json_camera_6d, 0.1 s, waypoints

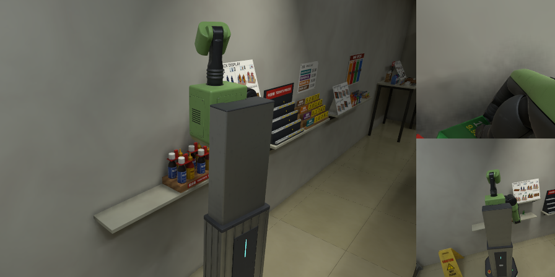R -52 -67 1750, 4 68 73, -67 -52 53, 0, tips 16 42 124, 17 54 125, 6 45 63, -10 43 55. Base. Camera 844, 2 -93 -36
{"arm": {"position": [-0.052, -0.067, 1.750], "rotation": [-0.742, 0.513, -0.432, -0.669, -0.524, 0.527], "gripper": 0.000, "thumb": [0.016, 0.042, 0.124], "index": [0.017, 0.054, 0.125], "middle": [0.006, 0.045, 0.063], "ring": [-0.010, 0.043, 0.055]}, "base": [0.000, 0.000, 0.000]}

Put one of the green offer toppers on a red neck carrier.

{"arm": {"position": [-0.054, -0.062, 1.756], "rotation": [-0.754, 0.495, -0.432, -0.656, -0.538, 0.529], "gripper": 0.000, "thumb": [0.017, 0.051, 0.120], "index": [0.018, 0.046, 0.122], "middle": [0.006, 0.045, 0.062], "ring": [-0.010, 0.043, 0.056]}, "base": [0.000, 0.000, 0.000]}
